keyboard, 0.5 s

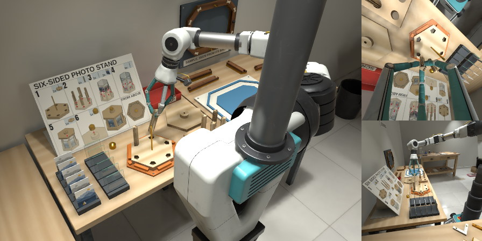R -72 780 970, -24 97 -11, -76 -25 -59, 12, tips 0 -12 199, 11 6 200, -11 6 199. Camera 937, 2 64 77, 100 -3 0

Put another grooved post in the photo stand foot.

> d1 f4 w2 x12
